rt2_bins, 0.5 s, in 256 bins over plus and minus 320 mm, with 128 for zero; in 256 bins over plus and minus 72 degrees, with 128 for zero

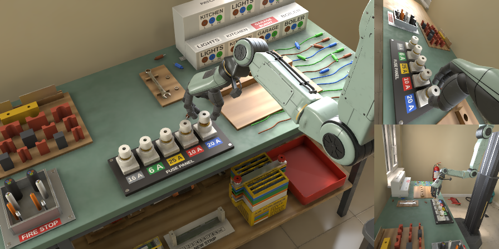R 520 112 92, 0 0 -100, 74 67 0, 35, tips 20 29 149, 31 83 150, 8 83 150, -13 48 79. Base. Camera -283 536 975, 64 -29 -71, -47 -88 -6

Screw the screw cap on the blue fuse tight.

0 128 128 128 128 129 201 178 128 128 128 128 128 128 128 128 128 128 128 128 128 128 128
